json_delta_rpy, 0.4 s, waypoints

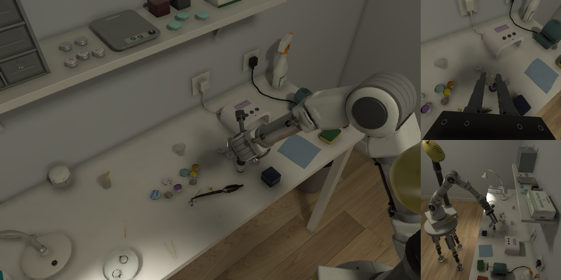R 455 388 130, 68 10 -72, 15 -99 0, 22. Camera -275 372 922, 68 10 -73, 14 -99 -1

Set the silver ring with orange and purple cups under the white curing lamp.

{"arm": {"position": {"x": 117.5, "y": -58.1, "z": -28.6}, "rotation": {"roll": 1.1, "pitch": -8.1, "yaw": 24.4}, "grip": 0.22}}
